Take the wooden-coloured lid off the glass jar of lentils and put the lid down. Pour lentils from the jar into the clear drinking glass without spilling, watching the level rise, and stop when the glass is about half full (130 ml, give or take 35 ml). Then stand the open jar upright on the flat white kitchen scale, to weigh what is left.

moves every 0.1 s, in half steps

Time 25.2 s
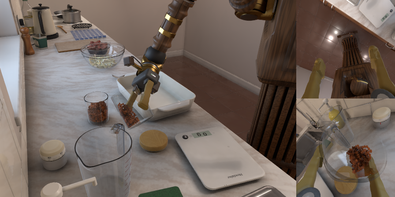C529 R491590392472546416443562553088e544497445 L616516379501600500406501534100e682460425

R560502483506464526500
R562504483504464526500
R562504483504462526500
R562504483506462524500
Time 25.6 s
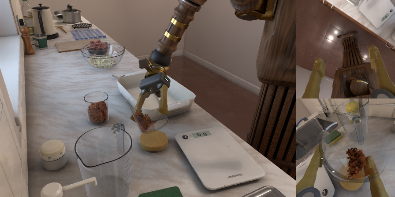C529 R501591388484545412423550540088e548499439 L616516379501600500406501534100e682460425

R560502485506462524500
R562502483506462524500e525522469
R562504485504462526500
R562504485504462526500
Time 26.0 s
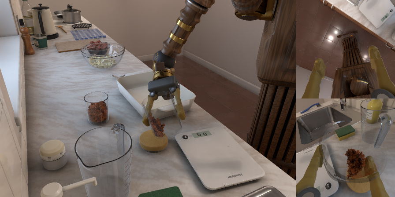C529 R512592385497547412409535522088e552500435 L616516379501600500406501534100e682460425

R562504485506462526500
R562504483506464524500
R564504484506464524500
R573504480504464524500
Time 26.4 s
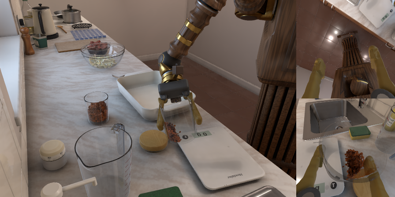C529 R523594381509550414402520501088e558501430 L616516379501600500406501534100e682460425

R585506476504464526500
R603510471504464524500
R611514469505466522500
R603522471505470520500
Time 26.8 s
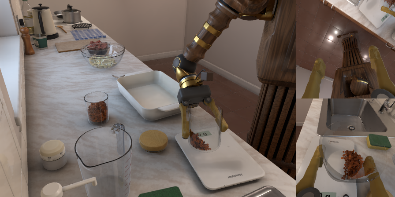C529 R540596375520555419402506480088e570501424 L616516379501600500406501534100e682460425

R582532478504478516500e547534471
R551538488502486509500e520542478
R524536496e498546485
R510528503e490542489
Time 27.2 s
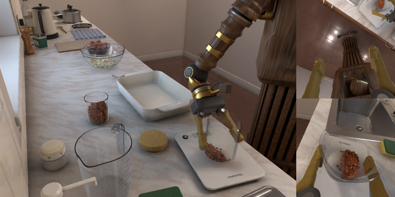C529 R549603372523557421404501472088e577505420 L616516379501600500406501534100e682460425

R503516505
hold
hold
hold
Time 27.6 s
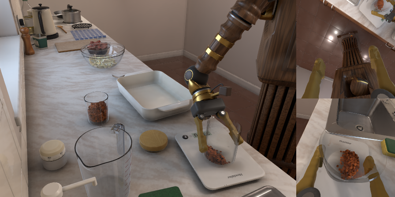C529 R549604372523557421404500472088e576507420 L616516379500600500406501534100e682460425

hold
R501502504
R501504504
R501508504
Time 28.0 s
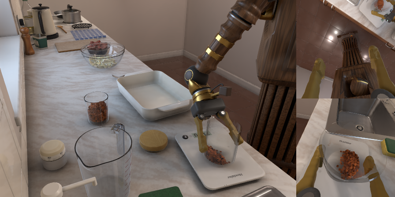C529 R549604372523557421404500472088e576507420 L616516379500600500406501534100e682460425

R501496504500500500500 L503500505
hold
hold
hold
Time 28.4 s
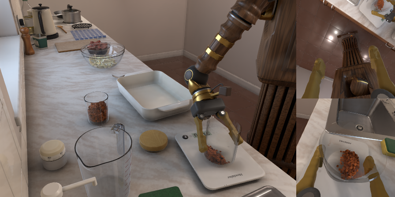C529 R549604372523557421404500472088e576507420 L616516379501600500406501534100e682460425

L503498505
hold
R501498502500500500511
hold
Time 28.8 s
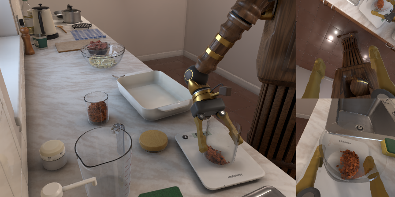C529 R549604372523557421404500472093e576507420 L616516379501600500406501534100e682460425

R503498505
hold
hold
R499494510
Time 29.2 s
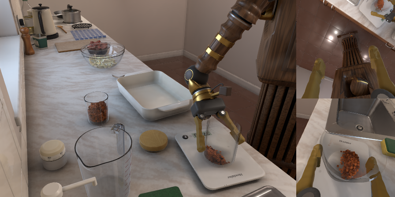C529 R549604372523557421404500472099e577507420 L616516379501600500406501534100e682460425

R497488518
R494478531
R490468545
R485456556
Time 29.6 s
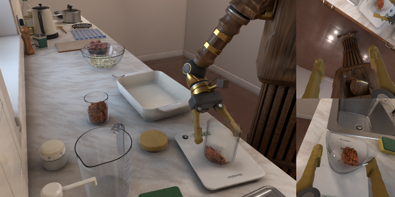C529 R547600378523557421404500472099e576504421 L616516379501600500406501534100e682460425

R483446564
R482440570
R482440570
R485448558
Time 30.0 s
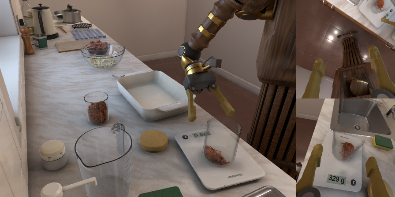C529 R544590389522557421404500473099e574496425 L616516379501600500406501534100e682460425

R491462543
R496478524
hold
hold
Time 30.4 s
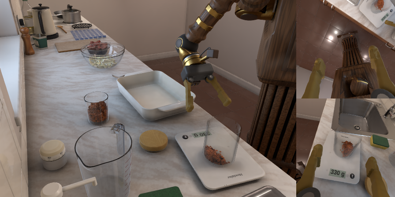C529 R543586393523557421404500472099e573492427 L616516379501600500406501534100e682460425

R501498504
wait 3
R501500504
R501502504
hold
R501500504
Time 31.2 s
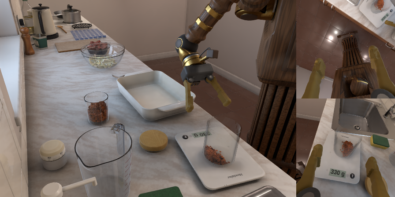C529 R543586393523557421404500472099e573492427 L616516379501600500406501534100e682460425

hold
hold
hold
hold
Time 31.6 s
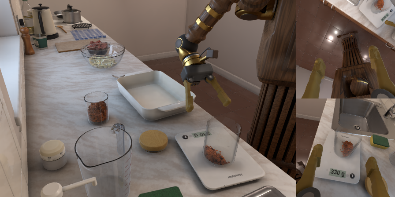C529 R543586393523557421404500472099e573492427 L616516379501600500406501534100e682460425

hold
hold
hold
hold
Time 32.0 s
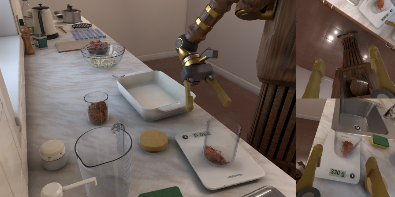C529 R543586393523557421404500472099e573492427 L616516379501600500406501534100e682460425

done
